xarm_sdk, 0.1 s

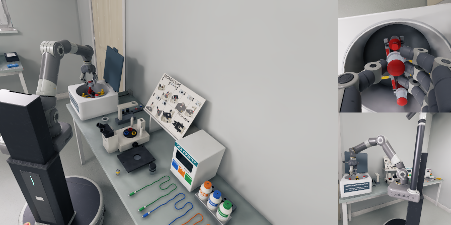R 681 34 1005, 6 4 -100, 57 -82 0, 25, tips 0 -23 176, 30 17 177, 0 24 179, -30 18 177. Base. Camera -810 -751 1844, 83 4 -56, 13 -98 12
arm.set_servo_cartesian([680.8, 33.6, 1004.8, 179.9, -3.9, 34.6])
arm.set_gripper_position(137)
arm.move_thumb(0.0, -23.5, 175.8)
arm.move_index(30.3, 17.2, 177.1)
arm.move_middle(0.0, 24.4, 178.8)
arm.move_ring(-30.3, 17.7, 176.8)
base.move(0.0, 0.0, 0.0)

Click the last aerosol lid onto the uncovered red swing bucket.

arm.set_servo_cartesian([680.8, 33.6, 1004.9, 179.9, -3.9, 34.6])
arm.set_gripper_position(53)
arm.move_thumb(0.0, -18.7, 174.9)
arm.move_index(30.3, 17.2, 176.4)
arm.move_middle(0.0, 16.3, 176.9)
arm.move_ring(-30.3, 17.5, 176.8)
